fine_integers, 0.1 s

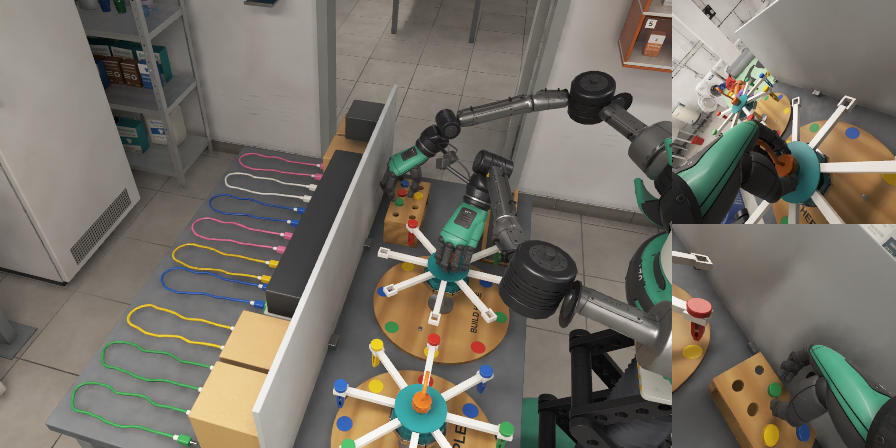R 613 -300 105, -1 0 -100, 91 42 -1, 31, tips 14 23 124, 23 70 125, 6 70 125, -10 40 66, -22 39 59. L 459 -52 158, -1 0 -100, -34 -94 0, 26, tips 15 -24 124, 21 -64 125, 4 -64 126, -12 -60 122, -28 -62 109. Base. Camera 451 790 1023, 22 -70 -68, -96 -29 -1
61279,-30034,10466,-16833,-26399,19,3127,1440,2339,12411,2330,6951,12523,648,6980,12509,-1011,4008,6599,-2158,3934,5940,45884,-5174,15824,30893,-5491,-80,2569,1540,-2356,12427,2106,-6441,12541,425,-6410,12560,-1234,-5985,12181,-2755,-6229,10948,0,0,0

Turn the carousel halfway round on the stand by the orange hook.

61289,-30040,10456,-16833,-26397,19,3140,1394,2299,12411,2271,6871,12525,645,6923,12509,-1023,4045,6589,-2083,3940,5898,45813,-5222,15886,30875,-5485,-89,854,1940,-6156,10927,2006,-4341,11741,424,-5310,12060,-1234,-5919,12178,-2745,-6141,10947,-1,-13,-3
